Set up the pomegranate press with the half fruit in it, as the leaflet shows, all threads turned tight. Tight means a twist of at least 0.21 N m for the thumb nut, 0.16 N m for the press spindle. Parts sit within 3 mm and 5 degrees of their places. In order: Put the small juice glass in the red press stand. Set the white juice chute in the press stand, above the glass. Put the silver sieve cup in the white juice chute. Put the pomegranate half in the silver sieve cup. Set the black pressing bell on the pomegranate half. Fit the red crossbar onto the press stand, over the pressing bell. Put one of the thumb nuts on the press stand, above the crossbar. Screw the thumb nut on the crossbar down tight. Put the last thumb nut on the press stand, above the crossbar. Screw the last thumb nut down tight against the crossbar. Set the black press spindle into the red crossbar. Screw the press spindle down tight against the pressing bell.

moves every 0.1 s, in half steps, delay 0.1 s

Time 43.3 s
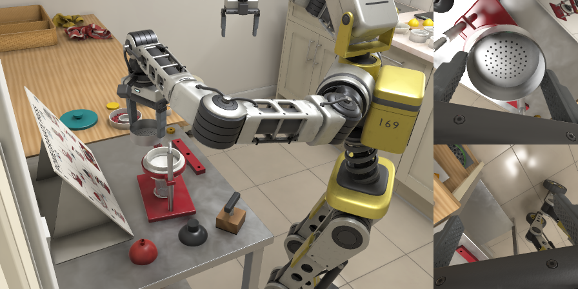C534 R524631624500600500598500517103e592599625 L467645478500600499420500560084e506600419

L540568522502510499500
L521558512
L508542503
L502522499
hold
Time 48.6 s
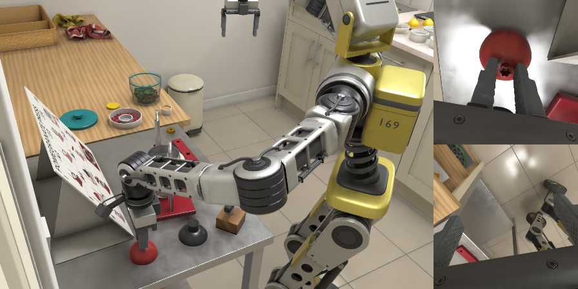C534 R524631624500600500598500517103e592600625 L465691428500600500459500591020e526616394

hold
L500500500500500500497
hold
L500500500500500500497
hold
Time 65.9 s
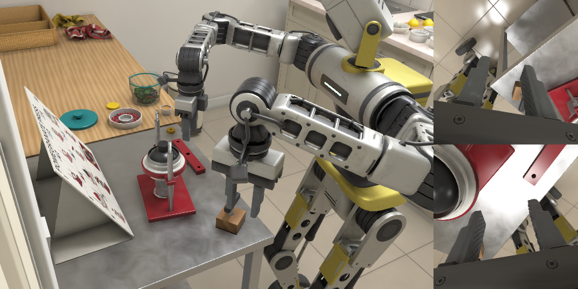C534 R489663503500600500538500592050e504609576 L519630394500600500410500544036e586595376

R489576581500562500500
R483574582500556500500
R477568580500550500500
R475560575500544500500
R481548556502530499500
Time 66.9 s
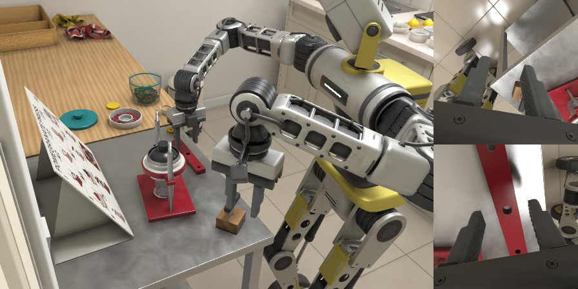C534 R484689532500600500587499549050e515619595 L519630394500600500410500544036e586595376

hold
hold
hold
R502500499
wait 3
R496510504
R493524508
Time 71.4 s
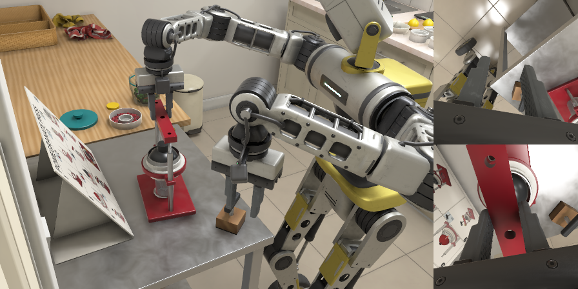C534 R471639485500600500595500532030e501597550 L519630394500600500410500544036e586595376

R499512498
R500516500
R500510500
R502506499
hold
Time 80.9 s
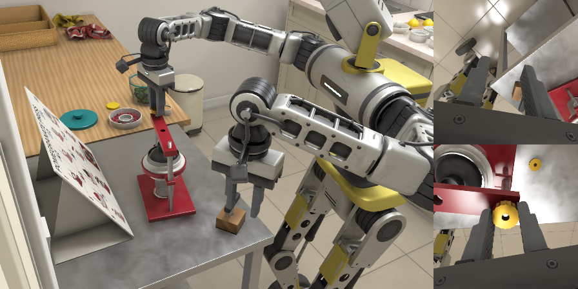C534 R466643499500600500438500578028e501602561 L519630394500600500410500544036e586595376

R500502500500532500500e501494502
R500502500500568500500
R500502500500590500500
R500502500500602500500
R500502500500608500500
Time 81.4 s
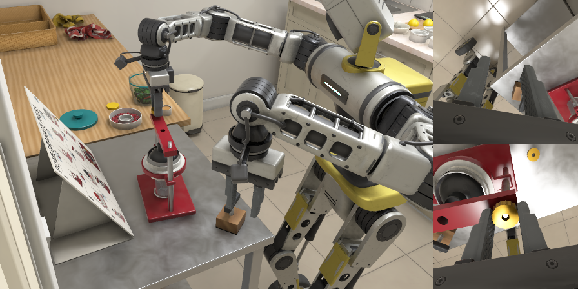C534 R466643499500600500485500599027e501601561 L519630394500600500410500544036e586595376

R501502502500608500500e503488501
R501502502500608500500
R501502502502610499500
R501502502502610499500
R501502502502608499500
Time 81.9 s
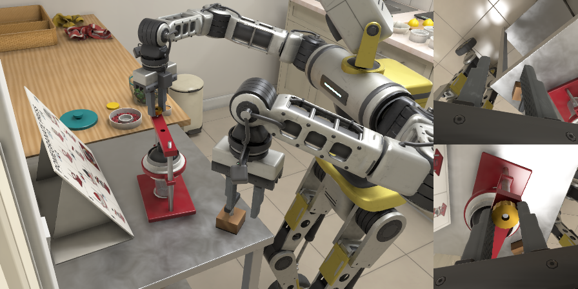C534 R466643499500600500577500564027e501599561 L519630394500600500410500544036e586595376

R501502502502608499500
R501502502502610499500
R502502504502610499500
R502500504502608499500
R502500504502608499500e503488501
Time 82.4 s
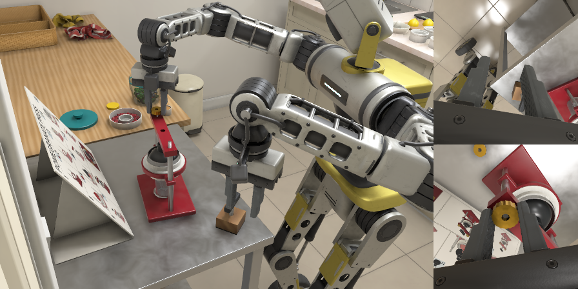C534 R466643499500600499594500467027e502598561 L519630394500600500410500544036e586595376

R502502504502608499500
R504502503502608499500
R504502503502610499500
R504502503502610499500
R504502503502608499500e504488498
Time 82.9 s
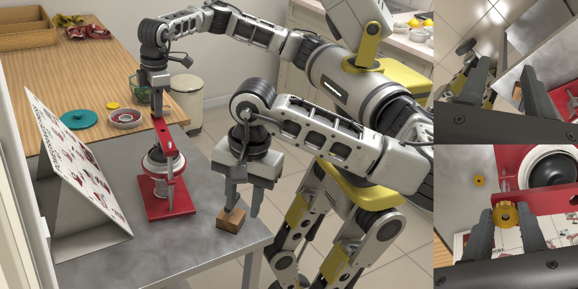C534 R466643499500600500521500402027e502595561 L519630394500600500410500544036e586595376

R503502501502608499500
R503502501500608500500
R503502501500608500500
R503502501501608497500
R503500501499608498500
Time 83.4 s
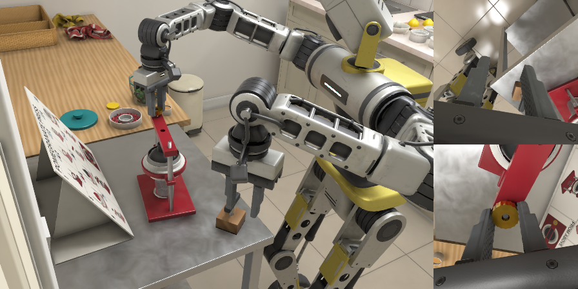C534 R466643499499600500428499431027e503593561 L519630394500600500410500544036e586595376

R503500501500606500500e505482497
R503500501502594499500
R502500499502574499500
R502500499500542500500
hold
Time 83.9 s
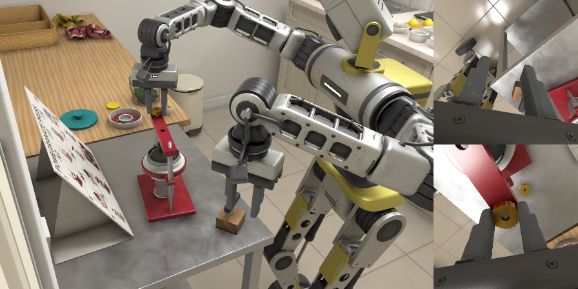C534 R466643499500600500400500507027e504590561 L519630394500600500410500544036e586595376

hold
hold
R502502499500496500510
R502502499500486500509
R502500499499460498500
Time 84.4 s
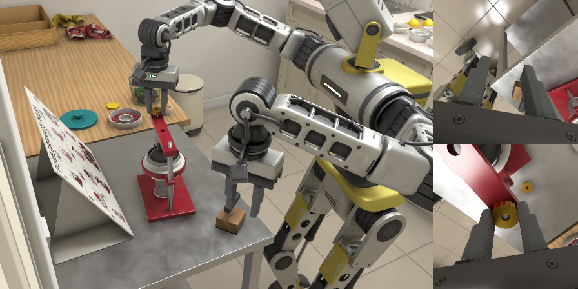C534 R466643499500600500400500505036e504590561 L519630394500600500410500544036e586595376

R498498501500432500500
R498500501500408500500
R500500500500390500500
R500500500500384500500
R500500500500382500500
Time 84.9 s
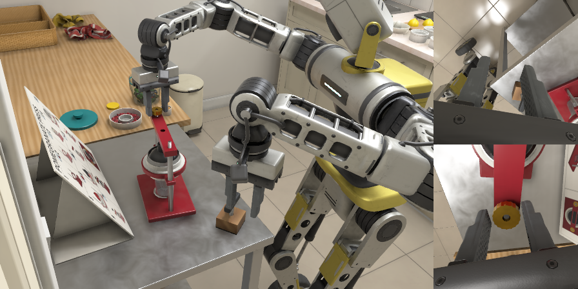C534 R466643499500600500432500427036e503593561 L519630394500600500410500544036e586595376

R500500500500382500500
R500500500500382500500
R500500500500382500500e498506501
R500500500500382500500
R500500500500382500500
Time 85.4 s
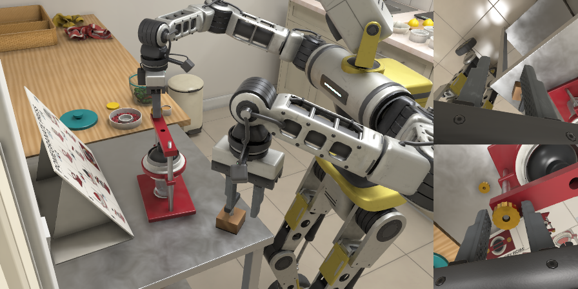C534 R466643499500600500536500407036e502596561 L519630394500600500410500544036e586595376

R500500500500382500500
R500500500500382500500
R500500500500382500500e499502498
R500500500500382500500
R499498498499380498500
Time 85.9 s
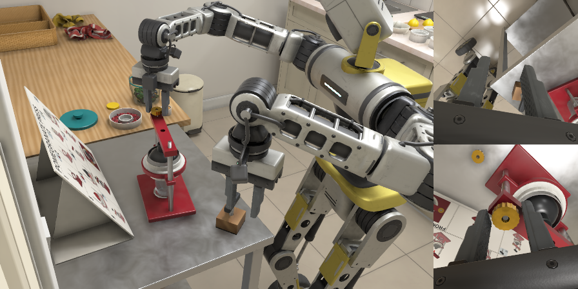C534 R466643499499600500600501491036e502597561 L519630394500600500410500544036e586595376

R500500500499380498500
R500500500500382500500
R500500500500382500500
R500500500500382500500
R500500500500382500500e500500500
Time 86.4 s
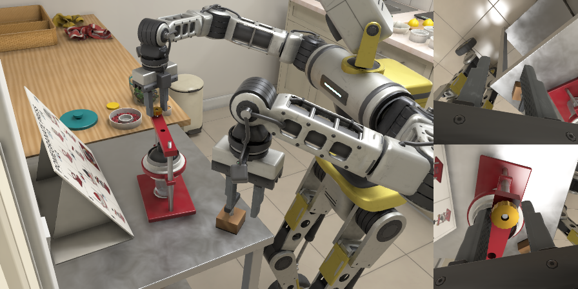C534 R466643499500600500552500586036e501600561 L519630394500600500410500544036e586595376

R500500500500382500500
R500500500500382500500
R500500500500386500500
R500500500500402500500
R500500500500424500500
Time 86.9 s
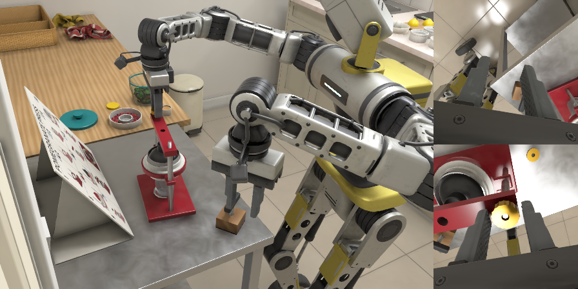C534 R466643499500600500452500588036e501601561 L519630394500600500410500544036e586595376

R500500500500458500500
hold
hold
R500500500500504500486
R500500500500512500500
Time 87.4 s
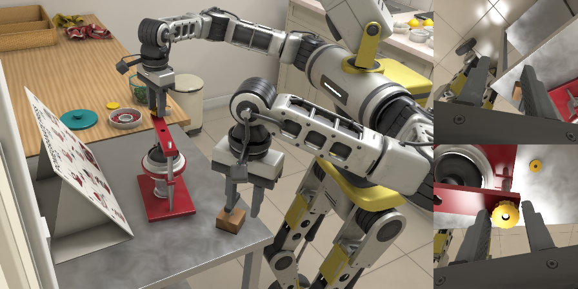C534 R466643499500600500437500578027e501602561 L519630394500600500410500544036e586595376

R500500500500538500500
R500500500500568500500
R500500500500594500494e502488499
R500500500500610500500
R500500500500616500500
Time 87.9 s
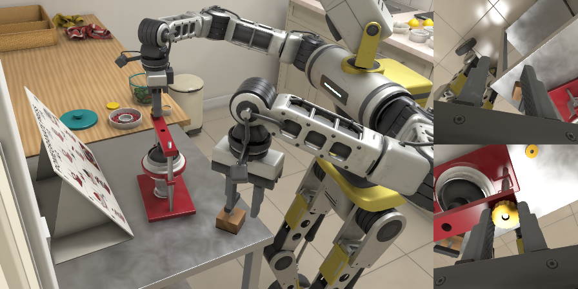C534 R466643499500600500500500600027e501600561 L519630394500600500410500544036e586595376

R500500500500618500500
R500500500500618500500
R500500500500618500500
R500500500500618500500
R500500500500618500500e502488499
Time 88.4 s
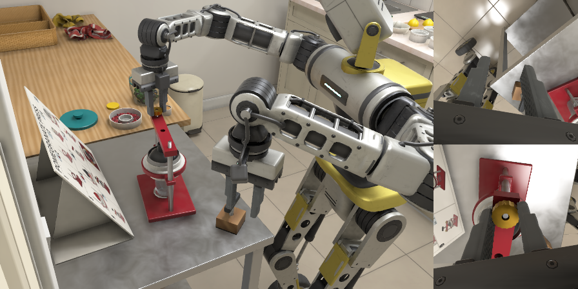C534 R466643499500600500590500544027e501599561 L519630394500600500410500544036e586595376

R501500502500618500500
R501500502500620500500
R501500502502620499500
R501500502502618499500
R501500502500618500500
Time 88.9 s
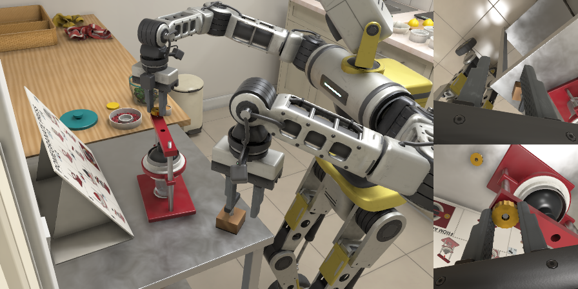C534 R466643499500600500579500439027e502597561 L519630394500600500410500544036e586595376

R501500502500618500500e503488501
R501500502500618500500
R503500501500618500500
R503500501502618499500
R503500501502618499500
